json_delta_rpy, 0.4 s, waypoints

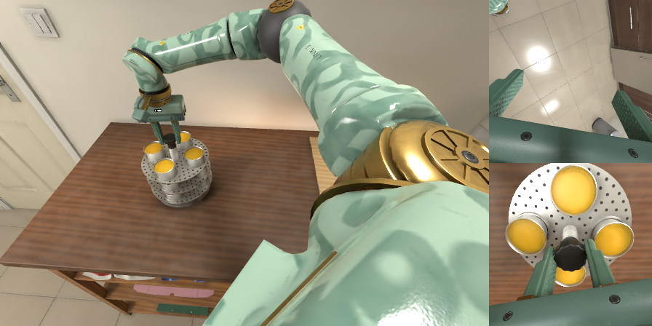R 540 -332 211, 0 0 -100, 75 67 0, 35. L 350 209 328, -19 48 -86, 4 88 48, 110. Base. Head -53 46. Camera 87 -64 614, 42 -56 -72, -80 -60 0

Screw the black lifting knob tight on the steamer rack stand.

{"right": {"position": {"x": -0.2, "y": -0.8, "z": -0.1}, "rotation": {"roll": 0.0, "pitch": 0.1, "yaw": -51.2}, "grip": 0.29}, "left": {"position": {"x": 0.4, "y": 0.1, "z": -0.2}, "rotation": {"roll": -0.5, "pitch": -0.6, "yaw": 0.1}}, "base": {"forward": 0.1, "left": 0.1, "turn_left": 0.1}}
